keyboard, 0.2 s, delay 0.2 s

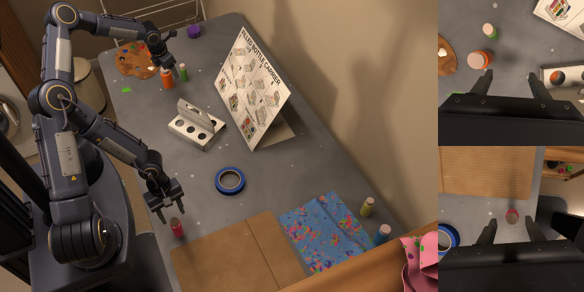R -234 1117 573, 13 97 -22, -85 0 -52, 55. L -285 1093 1224, 16 98 14, 65 0 -76, 70. Base. Camera 1250, -6 80 60, 100 8 0

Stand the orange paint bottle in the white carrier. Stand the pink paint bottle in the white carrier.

L> a16 f9 w31 e5 l1
